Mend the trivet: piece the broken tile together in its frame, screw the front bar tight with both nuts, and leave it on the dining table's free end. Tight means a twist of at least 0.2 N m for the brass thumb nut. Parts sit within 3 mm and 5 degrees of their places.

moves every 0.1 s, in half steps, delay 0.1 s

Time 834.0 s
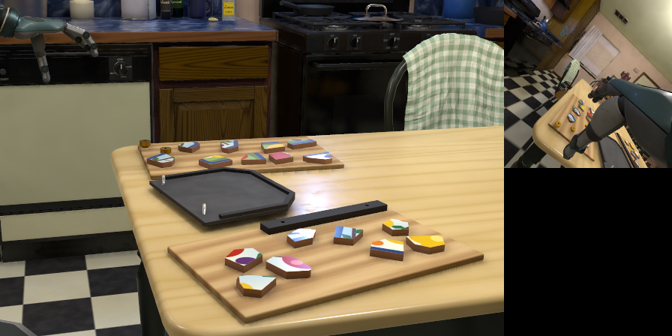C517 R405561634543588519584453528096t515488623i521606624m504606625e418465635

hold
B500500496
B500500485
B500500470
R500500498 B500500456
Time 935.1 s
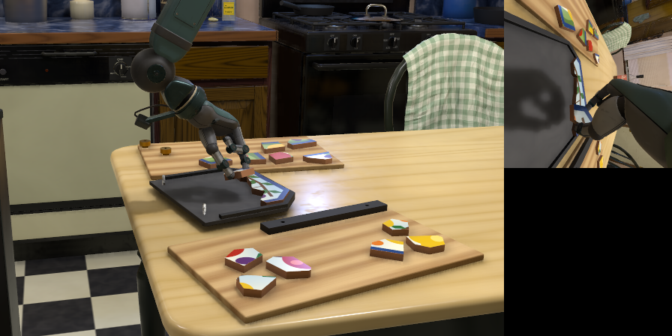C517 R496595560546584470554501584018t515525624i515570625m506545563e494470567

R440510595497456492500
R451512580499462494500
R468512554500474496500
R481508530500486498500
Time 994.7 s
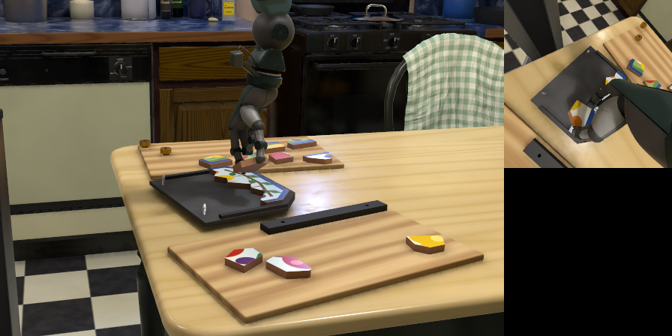C517 R502590556522583448435552555029t516517625i515576626m507545563e495447563

R432498558506410534500
R434498556508412535500
R438502555508412537500
R442506555508414539500
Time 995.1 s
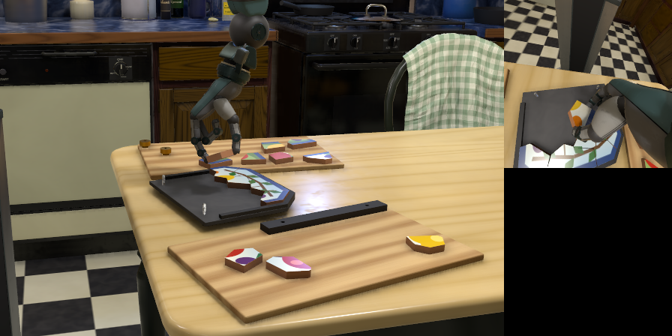C517 R488591570527591470404529501029t516517625i515576626m507545563e487449579

R449518548509420541500
R460530539509430541500
R477532525508450533500
R489524513506470521500
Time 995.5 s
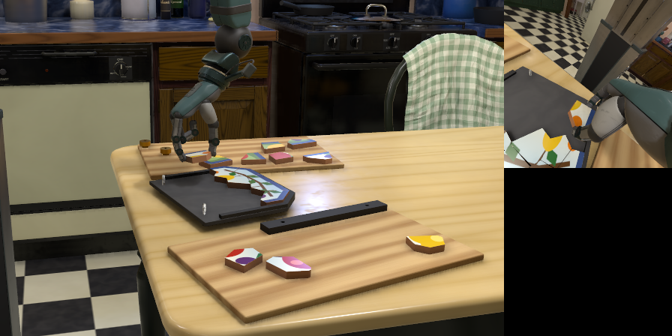C517 R478596579511598486411503454029t516517625i515576626m507545563e480458589

R496514504505486509500
hold
R500500500500500500500
hold
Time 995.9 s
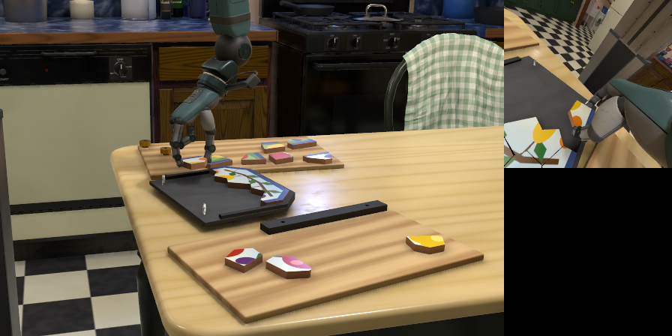C517 R478598580508599488414500448029t516517625i515576626m507545563e480461589

Rt500514497
hold
hold
R500502500
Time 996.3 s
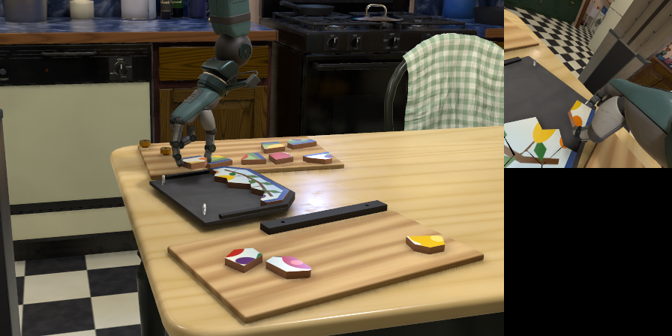C517 R478598580508599488414500449029t515517624i515576626m507545563e480461589

R498504502498502500500
R498512502498502498500
R498520502498502498500
R500526502
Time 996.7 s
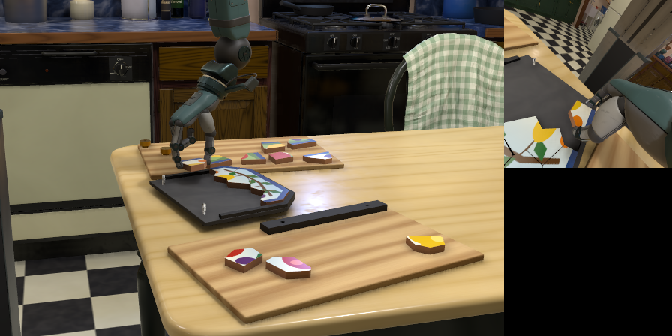C517 R477600580508599487414500450029t515517624i515576626m507545563e479464590

R500528500
R500522500
R500516500t500510499i501489498
R500508500t500503500i500496500
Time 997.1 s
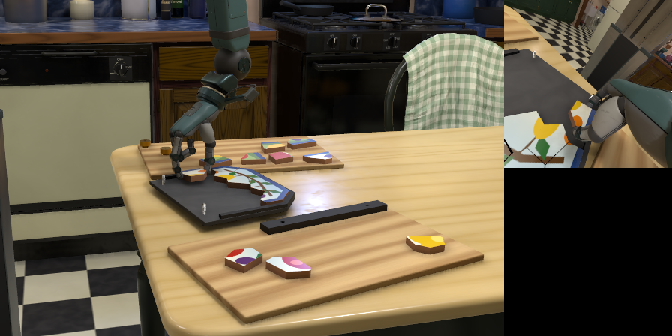C517 R477605581508599486414500450029t515517624i515576626m507545563e479469590

Rt500499500i500501500
Rt500497500i500504500
Rt500496500i500504500
Rt500497500
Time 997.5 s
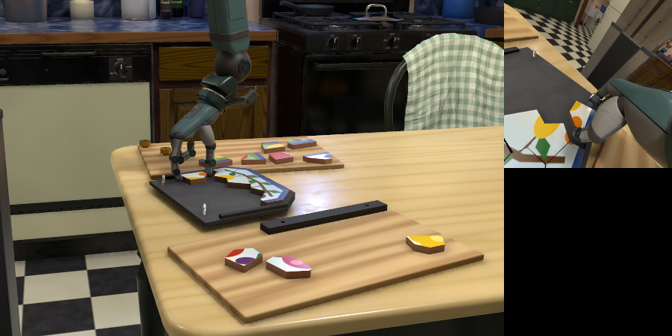C517 R477606581508599486414500450034t515513624i515580626m507545563e479469590

Rt500499500m500499504
Rm500498507
Rm500499509
hold
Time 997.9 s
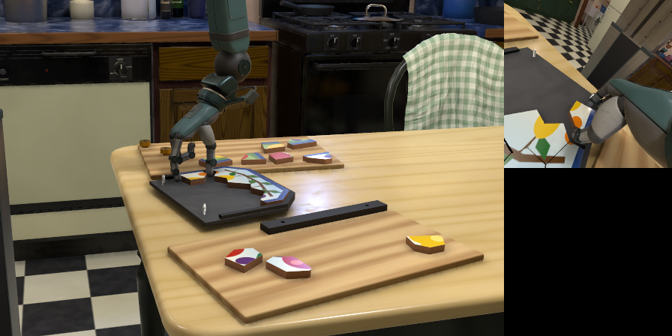C517 R477606581508599486414500450035t515512624i515581626m507543570e479469590

Rm500501504
hold
R500498500m500500502
R500490498
R500482498
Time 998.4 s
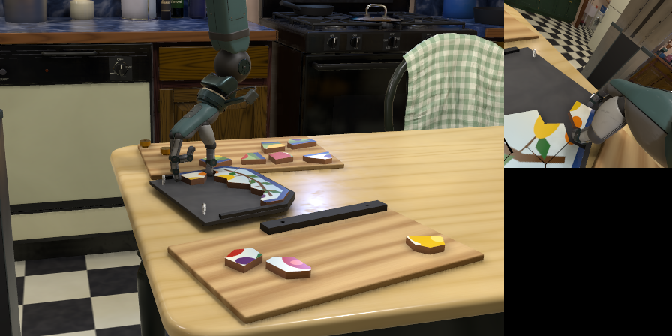C517 R477605581508599486414500450035t515512624i515581626m507543574e479468590

R500480496506500495500
R499482492513500488500
R499486488520498482500
R498492484524496479500
